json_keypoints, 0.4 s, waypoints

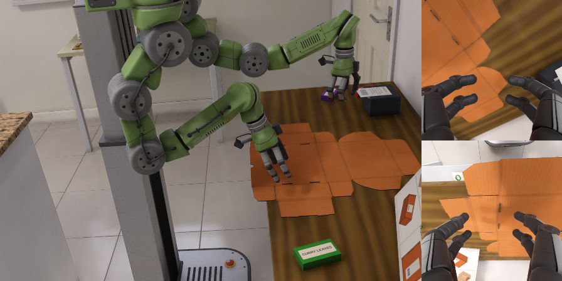R 354 -134 81, 37 -1 -93, 0 100 -1, 80, tips 18 -48 147, 18 48 147, -18 48 147, -18 -48 147. L 591 175 145, 1 -2 -100, 59 81 -1, 48, tips 19 32 131, 18 -31 131, -18 -31 131, -18 32 131. Base. Camera 295 -1319 849, -10 87 -49, 99 6 -11
{"right": {"points": [309.2, -132.6, 192.8, 354.1, -184.0, 82.2, 353.9, -84.1, 80.8], "thumb": [18.2, -48.1, 147.3], "index": [18.4, 47.8, 146.9], "middle": [-18.4, 47.7, 146.9], "ring": [-18.4, -47.5, 146.9]}, "left": {"points": [590.2, 176.7, 264.6, 611.1, 202.3, 144.3, 571.4, 147.5, 144.8], "thumb": [18.5, 32.2, 131.2], "index": [18.4, -31.5, 130.8], "middle": [-18.4, -31.5, 130.8], "ring": [-18.4, 31.7, 130.7]}, "base": [0.0, 0.0, 0.000]}

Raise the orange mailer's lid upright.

{"right": {"points": [229.5, -100.3, 158.0, 283.1, -159.5, 55.3, 286.1, -59.3, 48.3], "thumb": [18.1, -48.2, 147.2], "index": [18.4, 48.8, 146.8], "middle": [-18.4, 48.8, 146.8], "ring": [-18.4, -48.6, 146.8]}, "left": {"points": [625.8, 164.1, 266.8, 648.5, 184.3, 145.9, 596.0, 141.0, 147.9], "thumb": [18.5, 32.3, 131.1], "index": [18.4, -32.3, 130.8], "middle": [-18.4, -32.3, 130.8], "ring": [-18.4, 32.5, 130.8]}, "base": [0.2, 0.0, 0.000]}
